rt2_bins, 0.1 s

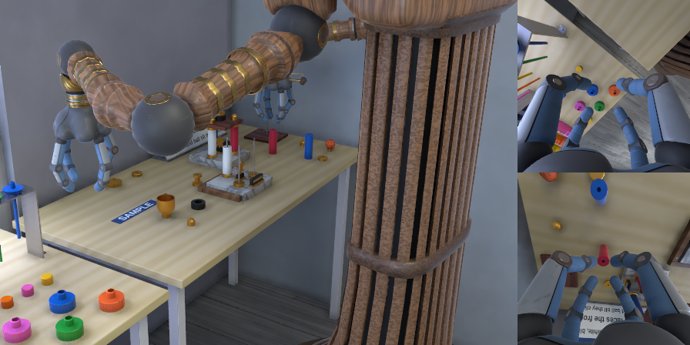R 674 -445 144, -1 1 -100, 48 88 0, 41, tips 0 -31 178, 30 0 179, 0 30 179, -30 0 179. L 446 560 268, 0 0 -100, 0 -100 0, 69, tips 0 45 179, 44 0 179, 0 -44 179, -44 0 179. Base. Camera -777 1442 874, 58 -72 -37, -77 -63 2

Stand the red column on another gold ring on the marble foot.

0 128 128 124 128 128 128 201 128 128 128 128 128 128 128 128 128 128 128 128 128 128 128 128 128 128 164 128 128 128 128 128 128 128 128 128 128 128 128 128 128 128
